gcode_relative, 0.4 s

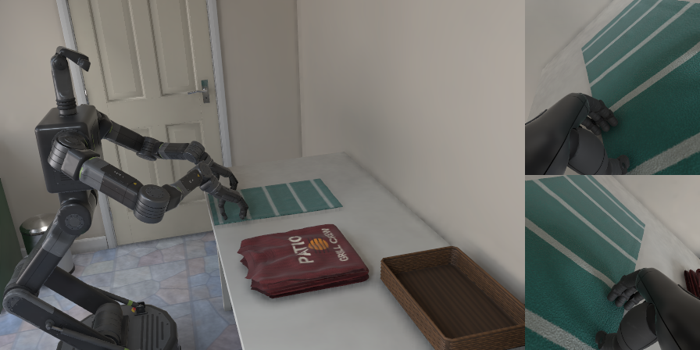R 547 -118 818, 3 0 -100, 100 0 3, 45, tips 15 17 125, 21 77 125, 4 77 125, -12 78 122, -28 80 109. L 545 117 818, 3 0 -100, -100 0 -3, 44, tips 15 -18 124, 21 -77 125, 4 -77 125, -12 -78 122, -28 -79 109. Base. Camera 382 -1808 1667, 16 91 -38, 98 -20 -7

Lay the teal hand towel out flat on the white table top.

T1 G91 G1 X-19.8 Y-0.2 Z-0.2 A0.0 B0.0 C0.3 S47.6
T1 M100 (thumb) -0.1 -0.8 -1.1
T2 G91 G1 X-19.6 Y0.0 Z-0.6 A0.0 B-0.1 C0.3 S46.3
